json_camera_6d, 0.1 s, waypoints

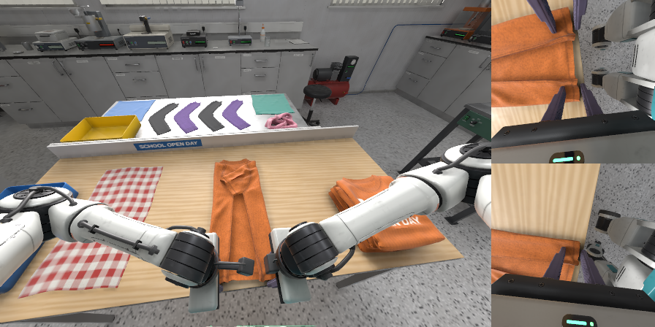R 69 302 451, -13 65 75, 9 76 -65, 38. L -75 309 444, 4 65 76, 10 75 -65, 38. Base. Head 0 46. Camera 551, 0 -70 -72
{"right": {"position": [0.069, 0.302, 0.451], "rotation": [0.987, 0.012, 0.158, 0.094, 0.756, -0.648], "gripper": 0.038}, "left": {"position": [-0.075, 0.309, 0.444], "rotation": [0.994, -0.104, 0.035, 0.102, 0.754, -0.649], "gripper": 0.038}, "base": [0.000, 0.000, 0.000], "head": [-0.001, 0.798]}

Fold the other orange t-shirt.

{"right": {"position": [0.069, 0.303, 0.453], "rotation": [0.987, 0.008, 0.163, 0.100, 0.754, -0.649], "gripper": 0.038}, "left": {"position": [-0.075, 0.311, 0.446], "rotation": [0.993, -0.114, 0.033, 0.108, 0.752, -0.650], "gripper": 0.038}, "base": [0.000, 0.000, 0.000], "head": [-0.001, 0.786]}
